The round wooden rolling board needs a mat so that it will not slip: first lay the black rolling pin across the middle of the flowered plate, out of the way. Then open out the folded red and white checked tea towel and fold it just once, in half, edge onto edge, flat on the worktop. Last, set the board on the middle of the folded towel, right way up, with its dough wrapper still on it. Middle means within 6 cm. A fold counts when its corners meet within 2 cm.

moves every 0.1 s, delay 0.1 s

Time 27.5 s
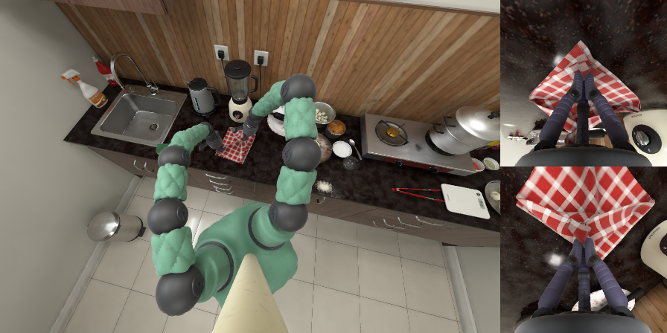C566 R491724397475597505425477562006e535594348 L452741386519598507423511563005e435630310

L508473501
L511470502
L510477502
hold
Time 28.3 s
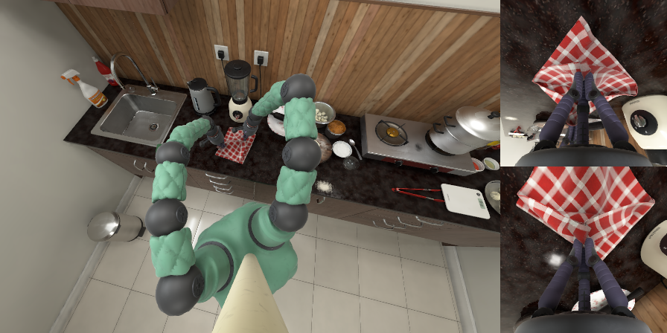C566 R491724397475597505425477562006e535594348 L455732387519598508423510563005e437623309

R498480506502504502500 L491476491502493501500
R496463514505508504500 L482455484503485503500
R494447521507511506500 L474436478505479504500
R493444520507512507500 L473433475505477504500
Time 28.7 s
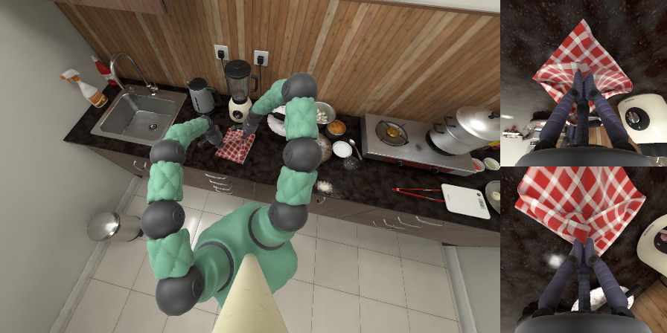C566 R490714401472595511431471566006e536588344 L450720383515598514415506552005e433609303

R493443522507512508500 L472434475505477504500
R492443523506512508500 L472434477504477504500
R490444523506512508500 L473435479503477503500
R486444523506512508500 L474436480503477503500
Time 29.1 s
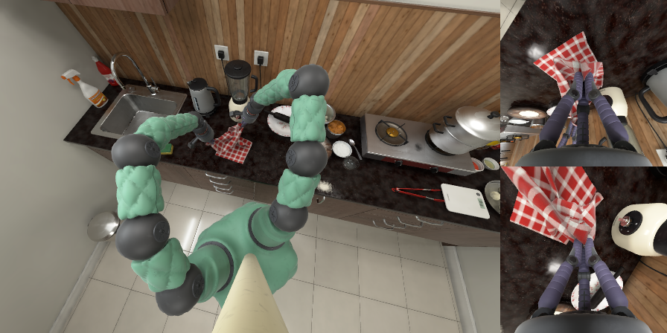C566 R488695409466591523444460573006e538579338 L441697376506597523403500526005e429587290

R480445522505512508500 L474437483503478502500
R474446522505512509500 L474439484503479501500
R468447522504511509500 L474441488502480500500
R463446522504511510500 L475444490501481499500
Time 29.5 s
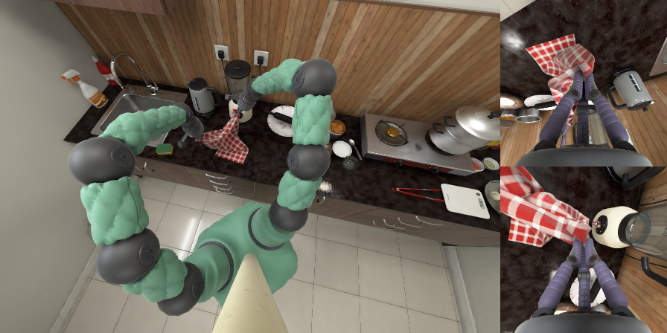C566 R481679417461586533458452577006e537573334 L433679371499596527400498503005e426574278

R457447521502511510500 L476446493501481498500
R452448521502511511500 L476447495501482497500
R449449521501511511500 L476447497501482497500
R448449521502510512500 L477448497501483497500
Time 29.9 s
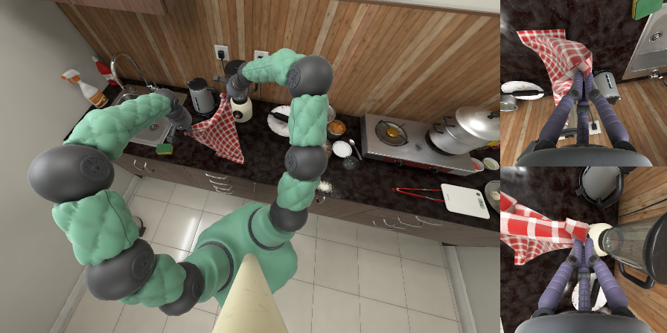C566 R466661425456580541475446580006e531571333 L425660369495596527402501481005e425568270

R447449521502510512500 L477449497501483497500
R447448521502511512500 L478450497500483496500
R447449520501511512500 L478449497501483496500
R447449520502511512500 L478449497501483496500
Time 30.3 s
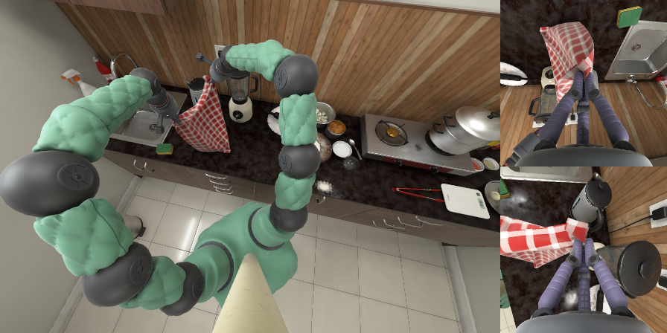C566 R448644433451573547493443582006e522572334 L417643369494596527408505461005e424564266

R448449520502510511500 L478449497501483496500
R450450519502510511500 L478450497500483497500
R464463513501508508500 L484464497500488498500
R481480506
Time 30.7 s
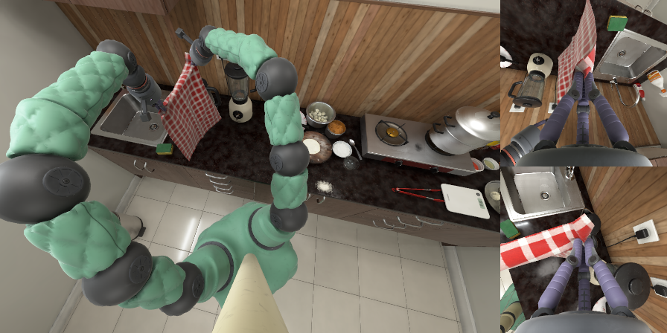C566 R430627440449566554511442581006e511576336 L410626368492596527418509443005e423563264

hold
R501497499501500501500
hold
hold
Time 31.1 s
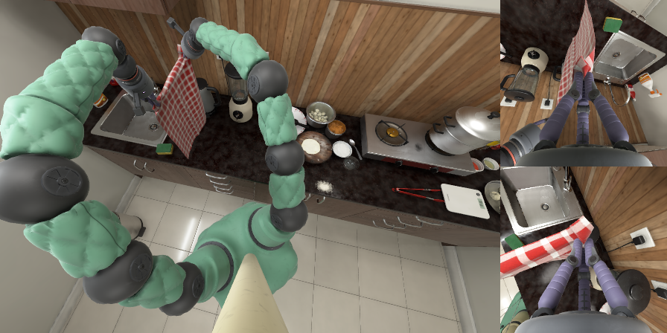C566 R427624441448565556514442580006e511576336 L409623368492596526420510441005e423563264

hold
hold
hold
hold
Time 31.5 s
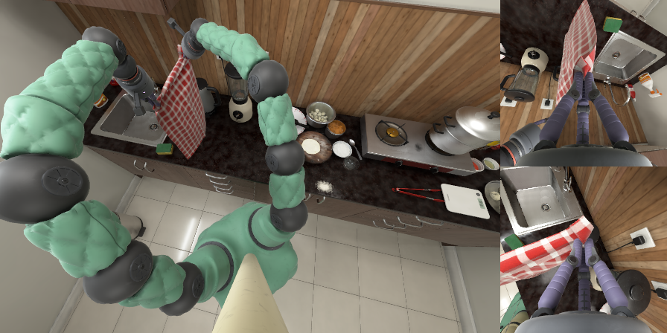C566 R427624442448564556514442580006e511577336 L409623368492596526420510441005e423563264

L501498498500499500500
hold
hold
hold
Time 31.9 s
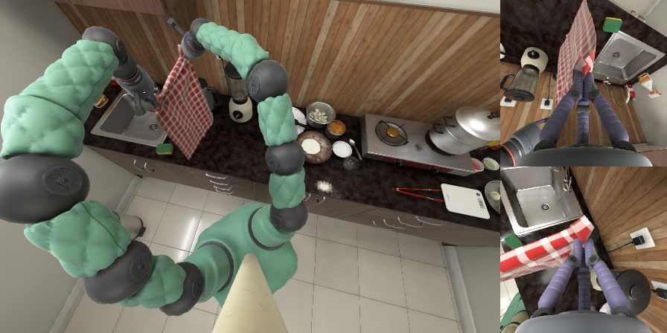C566 R427624442448564556514442580006e511576336 L409623368492596526420510440005e423563264

hold
L500499498
hold
hold
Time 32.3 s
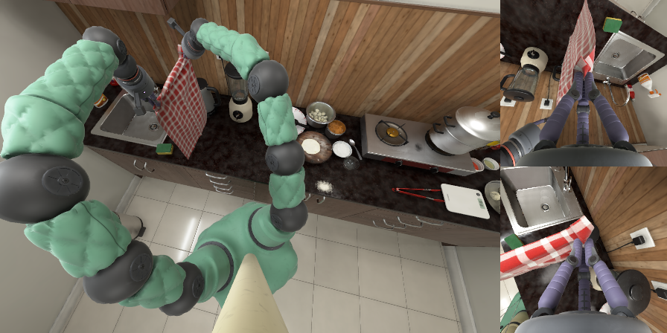C566 R427624442448564556514442580006e511576336 L409623368492596526420510440005e424563264

hold
hold
hold
hold
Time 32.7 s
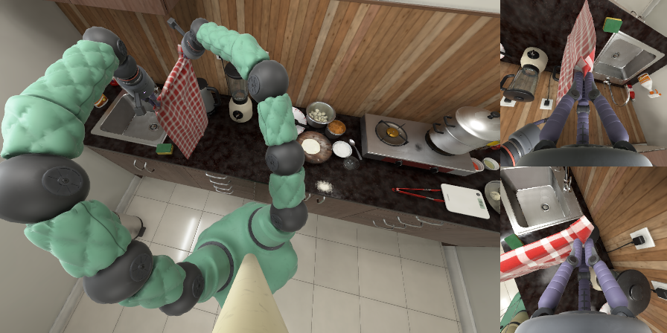C566 R427624442448564556514442580006e511576336 L409623368492596526420510440005e423563264

hold
hold
hold
hold
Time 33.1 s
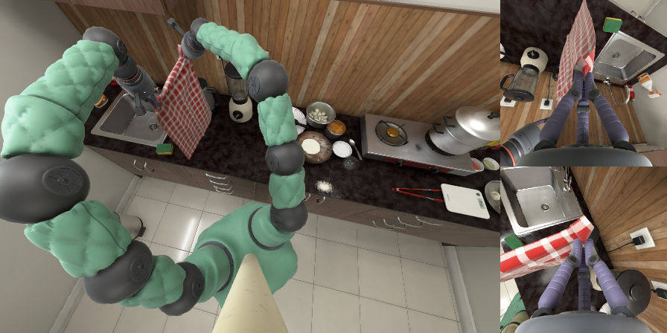C566 R427624442448564556514442580006e511576336 L409623368492596526420510440005e423563264

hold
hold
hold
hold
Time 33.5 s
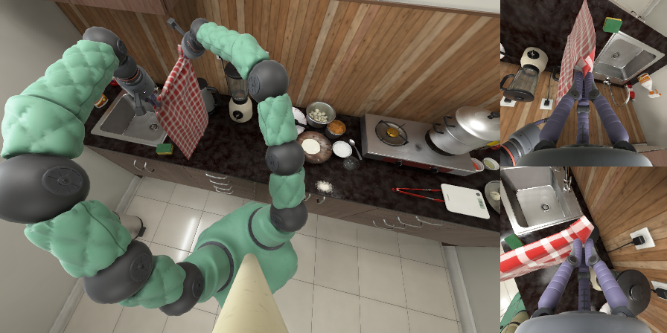C566 R427624442448564556514442580006e511576336 L409623368492596526420510440005e423563264

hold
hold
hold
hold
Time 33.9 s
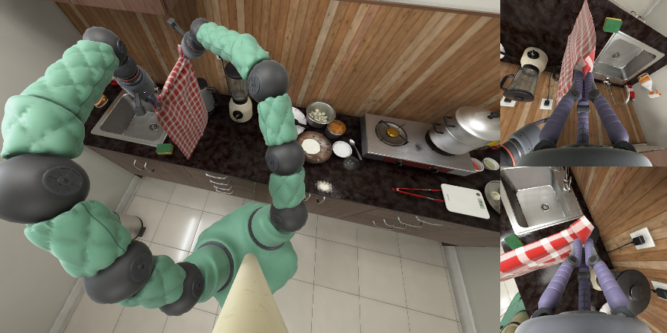C566 R427624442448564556514442580006e511577336 L409623368492596526420510440005e423563264

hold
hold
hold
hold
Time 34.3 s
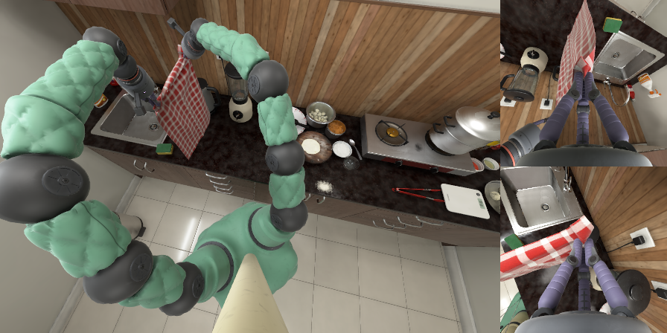C566 R427624442448564556514442580006e511576336 L409623368492596526420510440005e423563264

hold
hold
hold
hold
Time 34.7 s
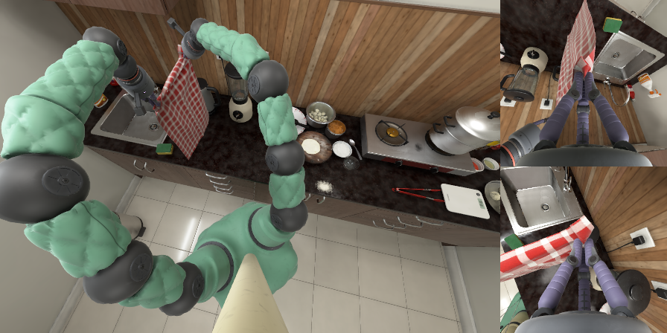C566 R427624442448564556514442580006e511576336 L409623368492596526420510440005e423563264

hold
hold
R506511497502499503500 L506511496501502500500
R512524496503498507500 L512523495501504501500
R518534494503497510500 L518533493502506501500
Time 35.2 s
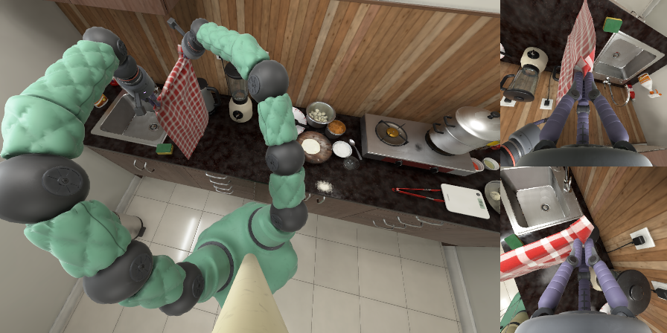C566 R428626441447563556515441580006e513576336 L410626368492596527420510441005e424562264

R522532495503498509500 L520532493502505501500
R523529495502498507500 L521529493502504500500
R522527495501499505500 L520527493501503500500
R522527495500498505500 L520526493501502500500
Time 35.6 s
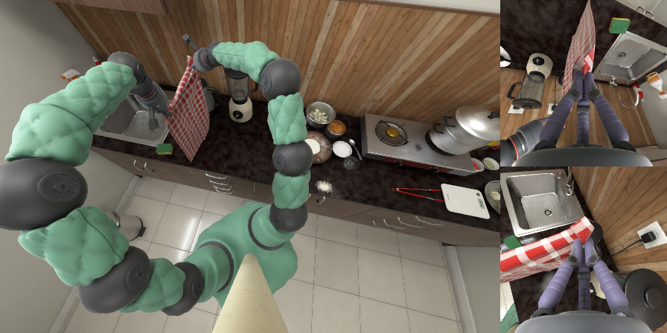C566 R435638440439555556518441578006e520576337 L416637366493595529416510446005e424562262

R528531493499498505500 L527530491501502499500
R537537491499497505500 L536537490e507500506
R545542488498496505500 L545543488500501498500
R549546487498495505500 L549546487500500498500
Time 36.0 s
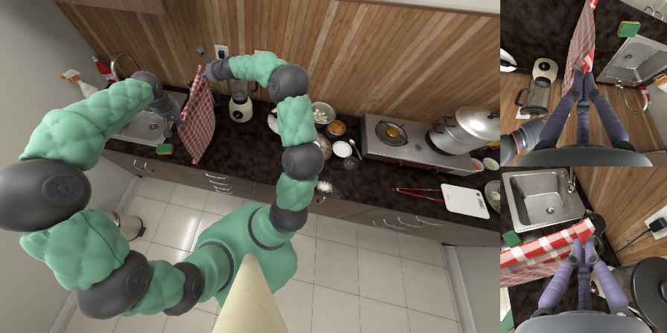C566 R448652438433552553520443580006e527582336 L429651364494595530415511448005e427562263

R550548487497495505500 L550547487500500497500
R550548487497495504500 L550547486500500497500
R550547487497496504500 L549547487501501497500
R550547487497496504500 L549547486501501497500
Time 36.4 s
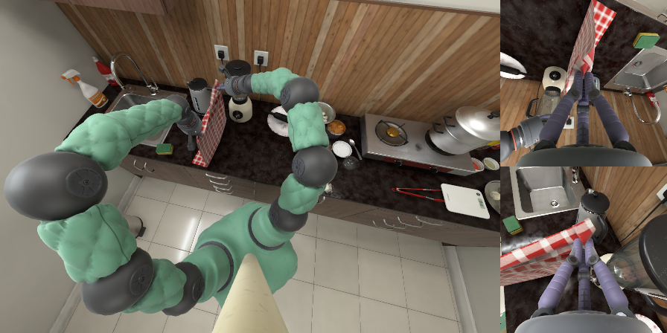C566 R463667434428550548518447583006e536590336 L444666360497595530416513448005e432564267

R550546487497496505500 L550548486
R550545487498496505500 L550548486500500497500
R550544487498496505500 L550548487
R550543486499497505500 L550547487500500498500
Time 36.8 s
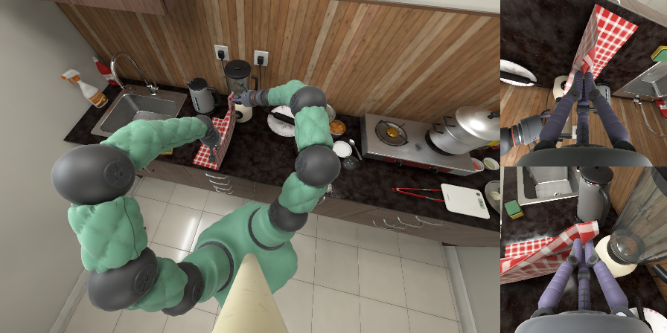C566 R481684430423547543517450585006e544599339 L461683356499595530416516449005e440570274

R550541486499497505500 L551547487
R550540485499498506500 L551547486
R550539485500498506500 L551547486
R550538485500498506500 L551547486
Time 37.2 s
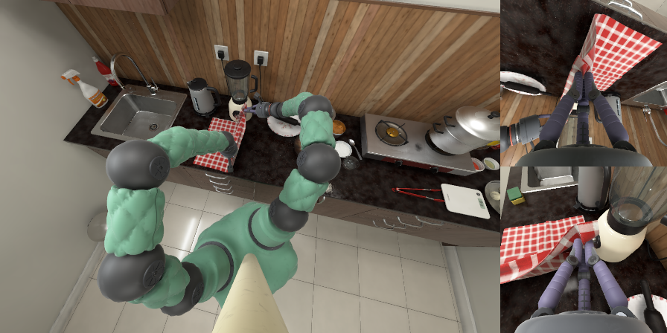C566 R500701425418542540518453586006e553610342 L481702352500595530416517449005e452579281

R550537485500498506500 L551546487
R550537485500498507500 L551547487
R551536485501499507500 L550546487
R550536485501499506500 L550546487
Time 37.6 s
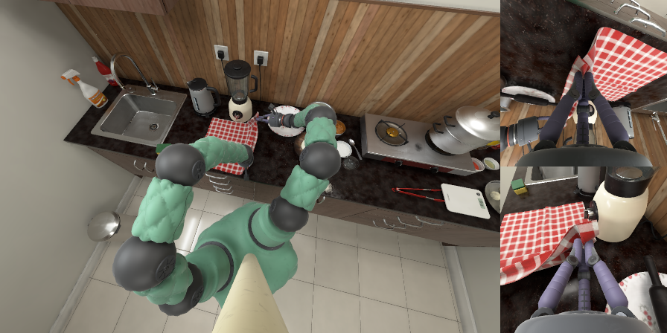C566 R516713421414536538519454587006e563625343 L497717348500595530416516449005e467592286

R548532485501499505500 L547543487
R544527486500499505500 L544539488
R539521487501499505500 L540533489
R534515488501500504500 L536528491
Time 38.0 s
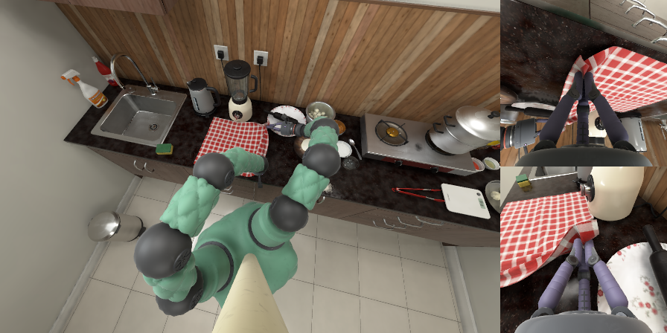C566 R534725416411529537521455587006e571638342 L515734344500595530416516448005e480605287

R532511488501500503500 L533525492
R530509489501500503539 L531523492501500499525
R523506491 L524516495
R513502495501500501540 L513506500500501499538
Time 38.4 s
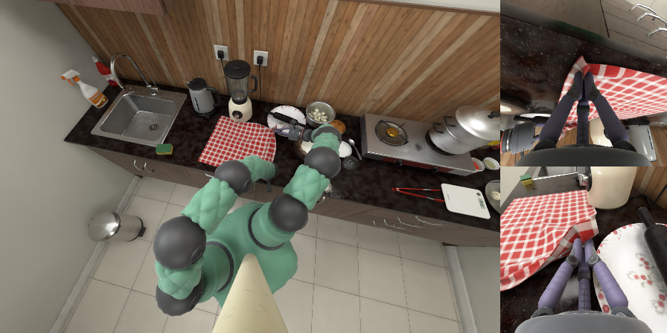C566 R544729413410525537523455586006e576646340 L525742342500595531416517449005e489614286

R507495496 L504498504500501499500
R507491496501500500530 L499494505500500499540e501499508
R510488494 L498495503500500500540
R512487493 L499495503500500500526
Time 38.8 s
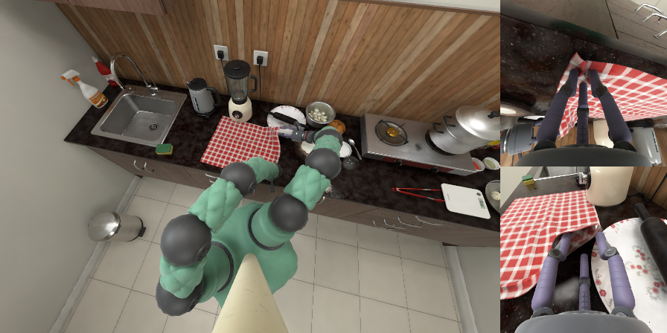C566 R547728412410524537523454586048e578645339 L527743343501595531416517449040e490613287

R510489494 L500495502
hold
L499498499
hold
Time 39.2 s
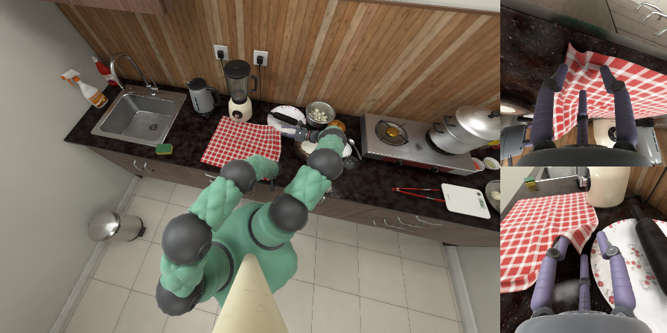C566 R550725411410524537523454586048e579643338 L527742344501595530416517449056e490613288

hold
hold
hold
R499493499500500499500 L499488499
R496489499501499496500 L496478499500499500500
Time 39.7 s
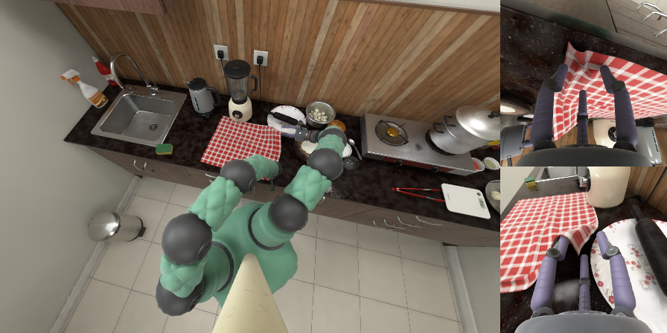C566 R550725411410525537523454586048e579642338 L527740344501595530416517449056e489612288

R488488502503497487500 L490475499498496500500
R480492504506494477500 L482480498496492500497
R473496507508492468500 L475487499495490499500
R470498508509491463500 L471490500494488499496
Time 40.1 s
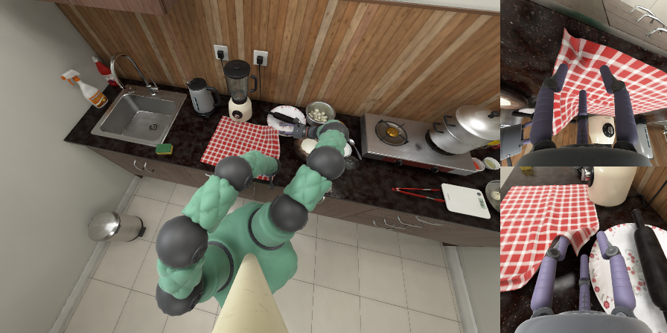C566 R544723413416542534507446584048e574630339 L522734344499596527420516442055e485606288

R469498509510490461500 L470491500494488500500
R470498509510490461500 L471491499494488500500
R470499509510490461500 L471492498494488500500
R470499509510489462503 L471492499493488500500
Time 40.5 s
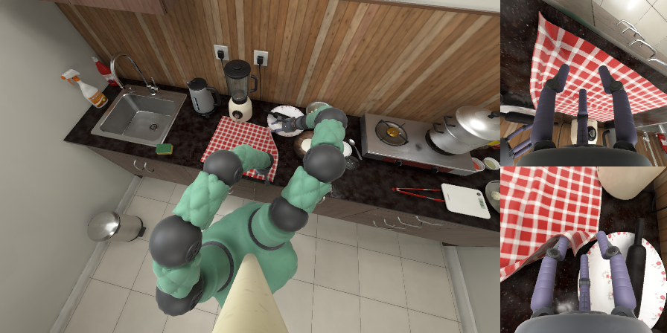C566 R533724416443575532466442574048e563613338 L511731345496598519431511429052e479603291

R470499509510487463500 L470493500493488500500
R470500510510485466506 L470495499493488500503
R473501509508485472500 L474497499494489500500
R476502508507485478500 L478499499495491500500
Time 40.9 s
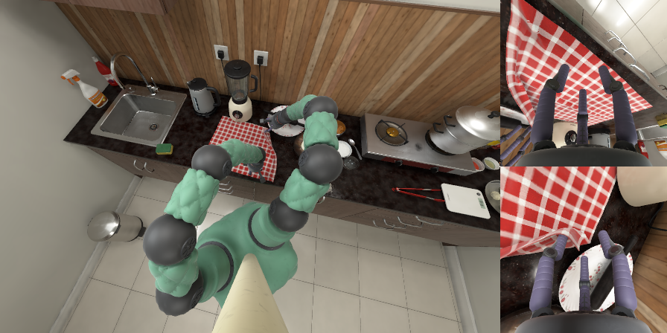C566 R523725420470589534434455560054e551605341 L501730345495599510441505419052e472601293

R480502506505486482500 L481500499496492500500
R479503506505484483504 L481501500496492500506
R476504507505481482500e474514504 L478502499496490500500
R472506508505477480505 L475503499495489500504
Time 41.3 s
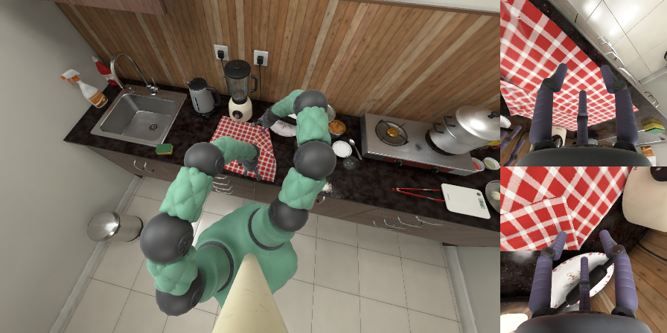C566 R516726422480592534417466544058e543605344 L495731345494600505449501414058e467602295

R469508509505474477500 L471504499494488500500
R466509510505471475504 L469505499493487499504
R465510511505470474500 L467506499493487499500
R464510512506469474504 L467506499493486500505
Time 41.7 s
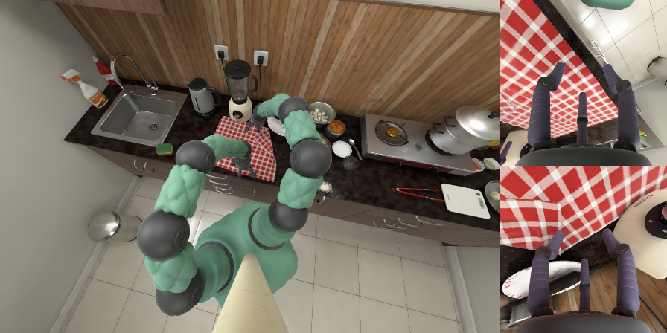C566 R505730426495593535401490512066e531613345 L485733345495600496462494407066e460605298

R464509512506469474500 L467506500493486500500
R464509510506470475500 L468505500493487500500
R474505508504478482500 L477504499495490500500
L488501499
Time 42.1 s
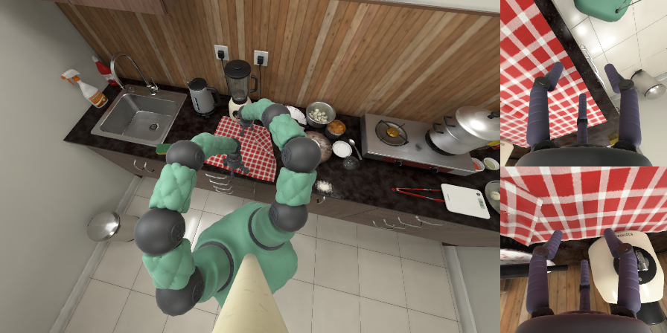C566 R493734430509590542405521476070e520621346 L474736345497599487478486403071e453609301

hold
hold
hold
L507510507500504500500
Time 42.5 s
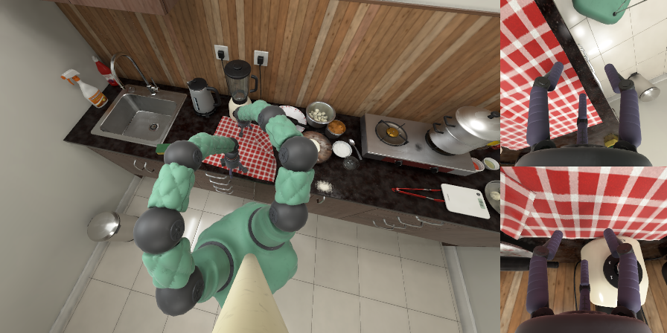C566 R492734431509590542406522475070e518622346 L473736345497599486479486403071e452609301

L514521515500507500500
L516526515500508500500
L511522510500505500491
L505512504
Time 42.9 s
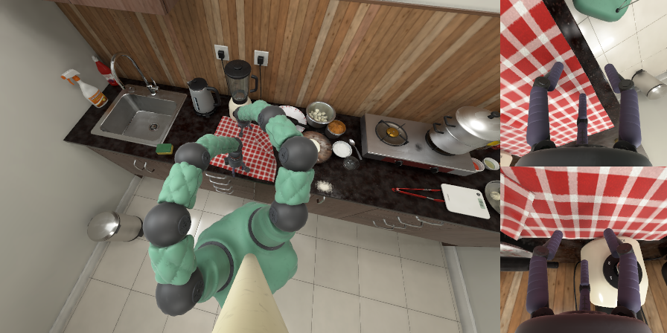C566 R492734431509590542406521475070e519622346 L478744350496599486472485405071e456618304

R499497497 L501504502501500500482
L500500501
L501500501500500500477
L501500501
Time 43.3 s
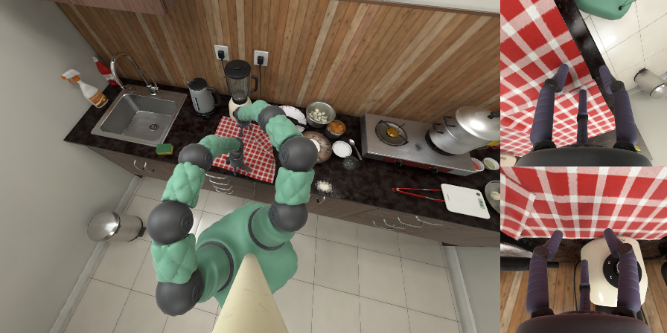C566 R492734431509590542406522475070e519622346 L479744352496599487471486405044e457619305

L501501500499500500488
L501501500
L501501500500500500488
L501501500
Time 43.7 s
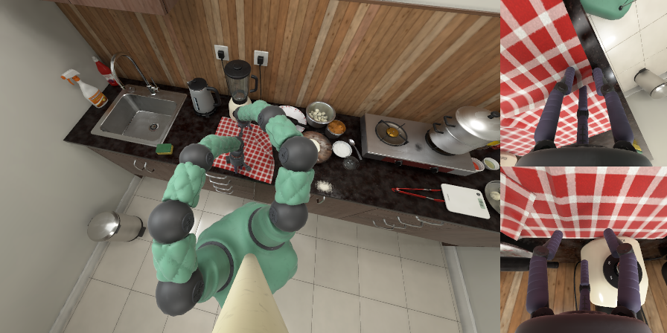C566 R492734431509590542406522475070e519622346 L479744353496599487472486405027e457620305

L501501500500500500490
L501501500
L501501501499500500491
L501501501500500500492
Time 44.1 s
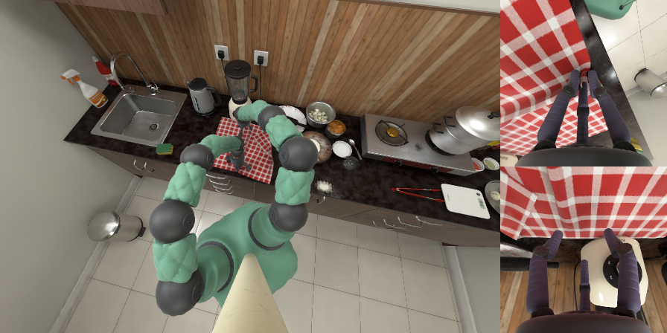C566 R492734431509590542406522475070e519622346 L479745354496599487472486405009e458621306

L500501502500500500494
L500501500
hold
hold
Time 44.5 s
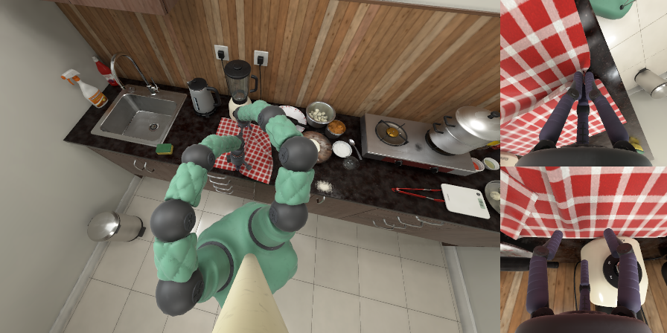C566 R492734431509590542406522475070e519622346 L480745355496599487472486405006e458622306

L500500498
L500495498500501500490
L500488498
L500478499
L499472499
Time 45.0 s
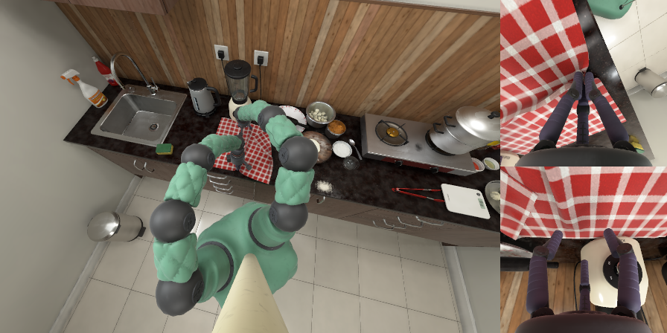C566 R492734431509590542406521475070e519622346 L480742354495599487471486405005e458619305

L499477499
hold
hold
hold
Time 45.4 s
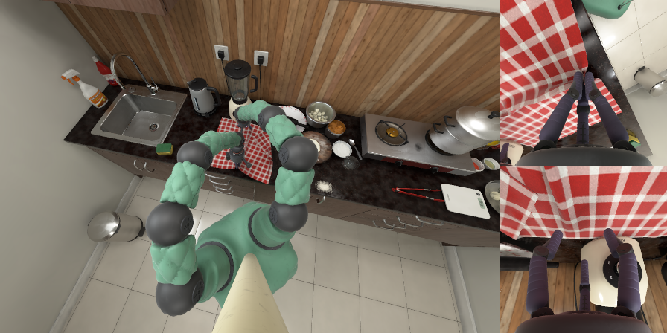C566 R492734431509590542406522475070e519622346 L480737355495599487471486405005e458615304

hold
L500498498
hold
hold
hold
